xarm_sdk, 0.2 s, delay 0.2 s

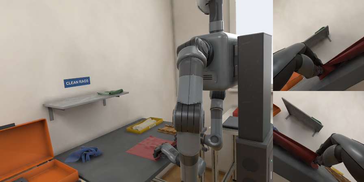R 309 -15 35, 82 18 -54, 54 6 84, 0, tips 15 41 124, 24 50 125, 6 53 127, -13 48 121. L 286 200 35, 84 -5 -54, -54 -5 -84, 0, tips 16 -39 124, 24 -51 125, 6 -48 125, -13 -48 121. Base. Camera -297 927 502, 69 -71 -13, -72 -69 -8
right.set_servo_cartesian([308.8, -14.9, 35.0, 122.7, -2.7, 100.5])
right.set_gripper_position(0)
right.move_thumb(15.5, 41.0, 124.4)
right.move_index(23.7, 50.2, 124.6)
right.move_middle(5.6, 53.0, 126.8)
right.move_ring(-12.6, 47.9, 121.3)
left.set_servo_cartesian([286.1, 200.5, 35.1, -122.8, -3.8, -91.0])
left.set_gripper_position(0)
left.move_thumb(15.6, -39.2, 123.7)
left.move_index(23.8, -50.9, 125.1)
left.move_middle(5.6, -47.7, 124.6)
left.move_ring(-12.6, -47.7, 121.2)
base.move(0.0, 0.0, 0.0)

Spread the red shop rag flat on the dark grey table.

right.set_servo_cartesian([308.3, -14.0, 38.4, 124.1, -2.9, 100.5])
right.move_thumb(18.5, 55.0, 117.4)
right.move_index(23.7, 46.2, 121.6)
right.move_middle(5.6, 51.0, 122.8)
right.move_ring(-13.6, 54.9, 121.3)
left.set_servo_cartesian([286.4, 199.3, 38.5, -124.3, -3.8, -90.9])
left.move_thumb(18.6, -53.2, 117.7)
left.move_index(23.8, -45.9, 122.1)
left.move_middle(5.6, -50.7, 122.6)
left.move_ring(-13.6, -54.7, 121.2)
